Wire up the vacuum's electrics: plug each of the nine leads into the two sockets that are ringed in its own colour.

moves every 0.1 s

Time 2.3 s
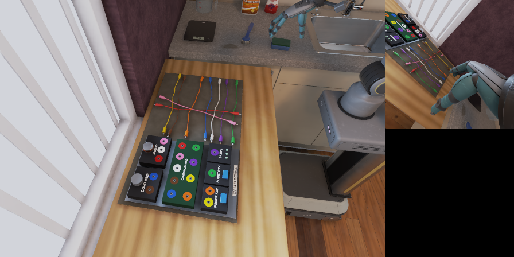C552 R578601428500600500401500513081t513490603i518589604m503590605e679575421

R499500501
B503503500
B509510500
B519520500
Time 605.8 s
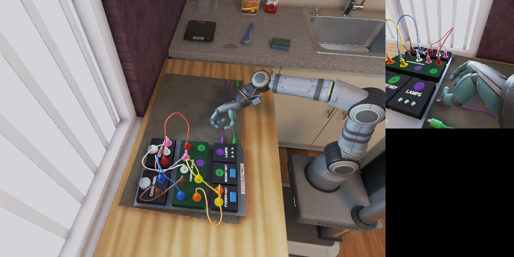C552 R525661374485575436402499522010t515523590i514555592m505537562e627620364

R505535512504487498500
R503526508502491499500
R501515504501495499500
R501507502
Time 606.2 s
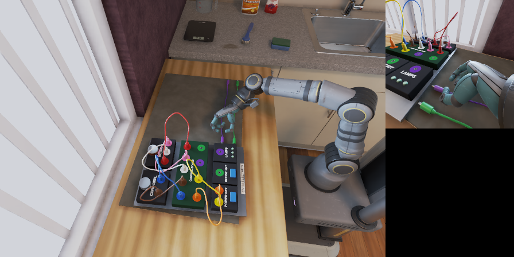C552 R527671378494577437400500509010t515523590i514555592m505537562e621622366

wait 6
R500500500
hold
hold
R500502497
R500505493
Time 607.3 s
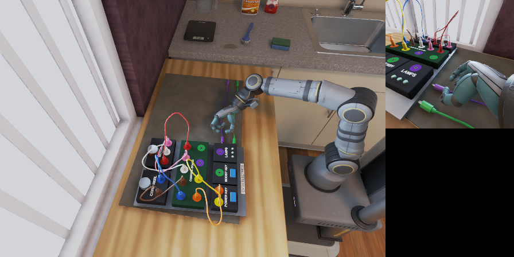C552 R527672377495578437400500509010t515523590i514555592m505537562e621622366

R500509490
R500512489500501500500
R500512492
R500511495
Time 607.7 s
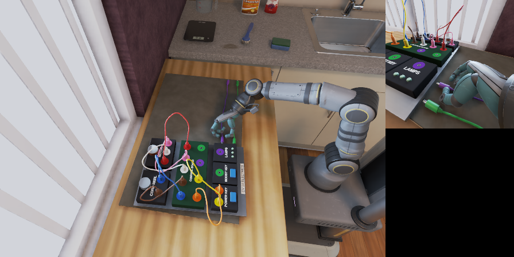C552 R527675374494578437400500509010t515523590i514555592m505537562e622621366

R499509499
R499507500
hold
hold
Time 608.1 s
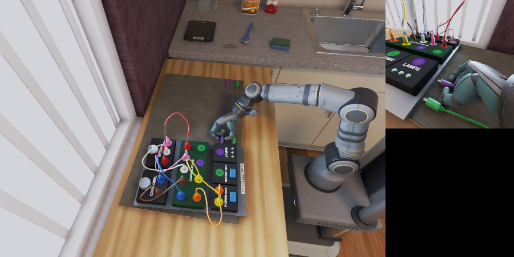C552 R527678374494578437400500509010t515523590i514555591m505537562e621622366

hold
hold
Rt500505500i501495500
hold
hold
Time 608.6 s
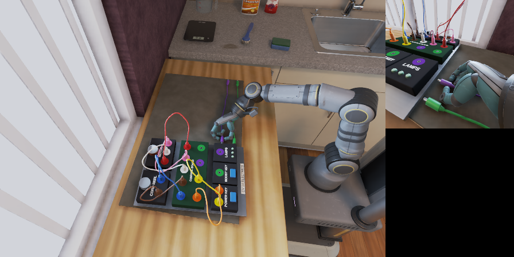C552 R527678374494578437400500509006t515526591i515552592m505537562e621622366

Ri501495500
Ri500495500
Rt499500500i500495500
Rt500503498i500496498m500500499
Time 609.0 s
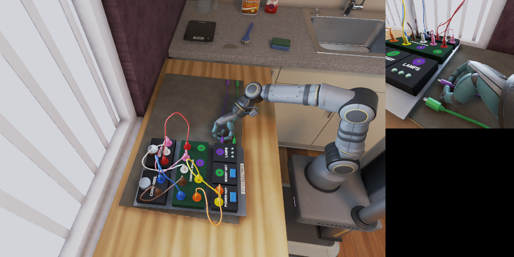C552 R527678374494578437400500509003t515527591i515548592m505537562e621622366

Rt501509496i502491495m500500497
Rt502514493i503487492
Rt501509496i502491495m500500497
R500498500t500506498i500494497m500500497
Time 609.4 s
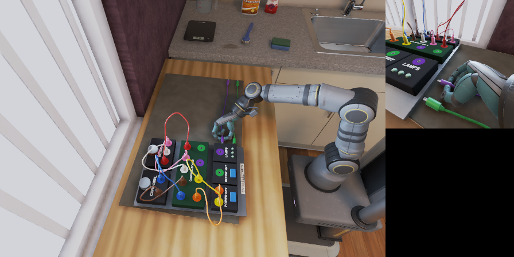C552 R527678374494578437400500509001t515528590i516547591m505537559e621622366

R500495500i501494497
R500490500m500500497
R500485500
R500484501
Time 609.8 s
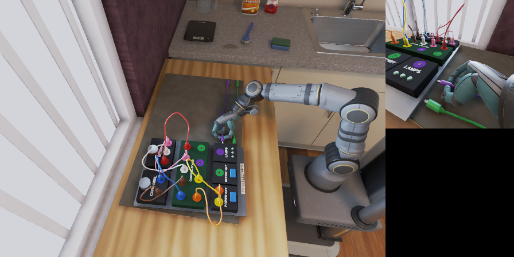C552 R527675374494578437400500509002t514528590i516547592m505537556e622621366

R500486501m500500498
R500490501
hold
Rm500501498
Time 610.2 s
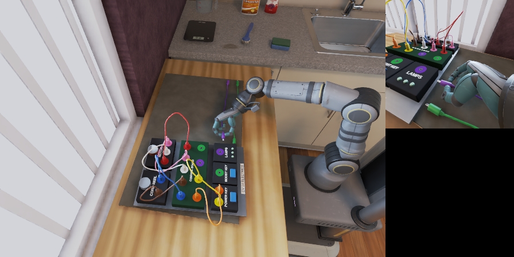C552 R527672374494578437400500509002t514528590i516547592m505537554e623621365

hold
hold
R499493499503498502500
R498485498506495505500
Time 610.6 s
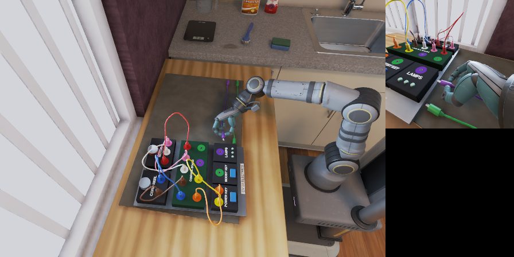C552 R527670374494579438400499508002t514528590i516547592m505538553e623621365

R496475496510492508500
R495469495513490510500
R494471492515488511500
R493477490515488512500
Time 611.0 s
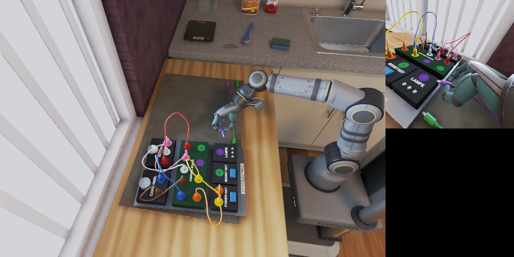C552 R525662372492586450401488496002t514528590i516547592m505538553e625621364

R493484489515487512500
R493489489515488512500
R493493488516488512500
R492494487516488512500
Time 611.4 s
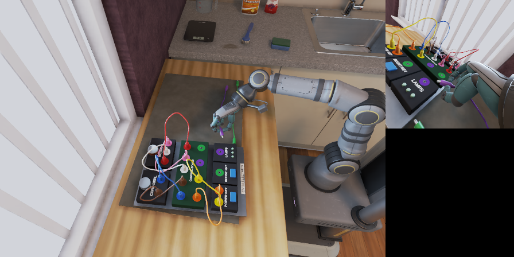C552 R523658369485592464405477479002t514528590i516547592m505538553e626620364

R491495487516487512500
R491496487516487512500
R492497486515487512500
R492497486515488513500
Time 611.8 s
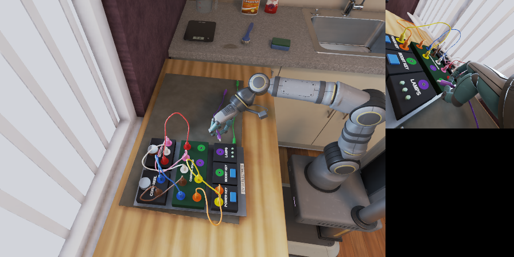C552 R520657364477595478413470461002t514528590i516547592m505538553e626620363

R492496486515488513500
R492496486516488513500
R492496486516488512500
R492497487516488512500
